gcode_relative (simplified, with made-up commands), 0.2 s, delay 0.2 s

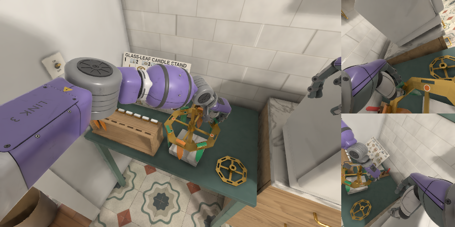R 439 -300 1172, -1 0 -100, 97 25 -1, 41, tips 15 19 124, 24 75 125, 6 75 125, -10 40 66. L 578 -109 928, 22 6 -97, -37 93 -3, 9, tips 15 -34 124, 24 -58 126, 7 -58 126, -10 -43 55. Base. Camera 123 12 1400, 70 10 -71, 14 -99 0

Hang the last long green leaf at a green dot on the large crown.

T2 G91 G1 X0.0 Y0.0 Z2.0 A0.0 B0.0 C0.0 S24.1
T2 M100 (thumb) -0.1 6.1 0.0
T2 M100 (index) -0.1 -7.4 -0.1
T2 M100 (middle) 0.1 -7.8 0.2
T2 M100 (ring) 0.0 2.0 4.1
